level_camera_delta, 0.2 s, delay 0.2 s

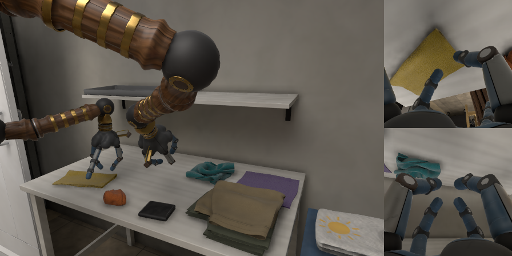R -121 376 1003, 20 74 64, -59 -43 68, 40, tips 0 -30 179, 30 0 179, 0 30 179, -30 0 179. L -416 465 1122, -9 100 2, 98 9 -19, 36, tips 0 28 179, 146 0 157, 0 -28 179, -146 0 158. Base. Camera 545, -1 25 97, 100 3 0

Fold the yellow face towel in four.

R512509510503508507501t500500500i500500500m500500500r500500500 L501513500500500501501t500500500i500500500m500499501r500500500 B500500500
